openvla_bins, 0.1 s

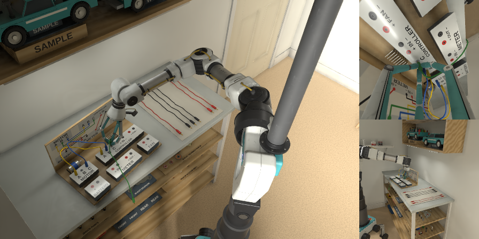R -323 104 1560, -27 81 52, -23 47 -85, 6, tips 0 -7 198, 10 6 199, -7 5 199. Base. Camera 2107, 4 -68 -73

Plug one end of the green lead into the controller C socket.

128 128 128 137 135 122 28 128 128 128 128 128 128 128 128 128 128 128 128
